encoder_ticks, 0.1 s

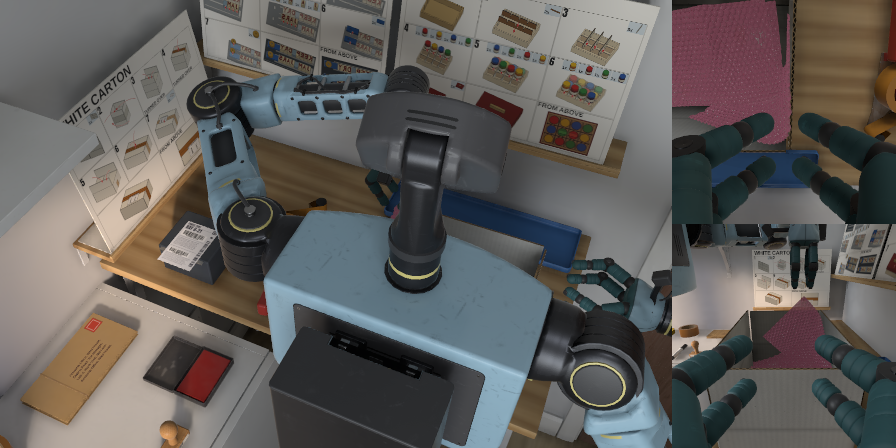R joints -20 37 19 116 130 -89 11, 324 -197 1101, -1 100 -1, 100 1 0, 43, tips 19 -30 131, 19 30 131, -19 30 131, -19 -30 131. L joints 91 46 -76 124 99 -102 -11, 367 128 1136, 0 0 -100, 0 100 0, 16, tips 19 17 128, 19 -15 128, -19 -14 128, -19 14 127. Torso joints 789. Base. Camera -452 -137 1993, 61 29 -74, 42 -91 -1
1815,2464,2260,3363,3529,1037,2170,43,19,-30,131,19,30,131,-19,30,131,-19,-30,131,3087,2572,1184,3459,3174,891,1925,16,19,17,128,19,-15,128,-19,-14,128,-19,14,127,789,0,0,2048

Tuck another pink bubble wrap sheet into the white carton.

1815,2464,2260,3363,3529,1037,2169,43,19,-30,131,19,30,131,-19,30,131,-19,-30,131,3059,2590,1163,3456,3134,909,1897,34,19,25,131,19,-25,131,-19,-25,131,-19,25,131,789,0,0,2048
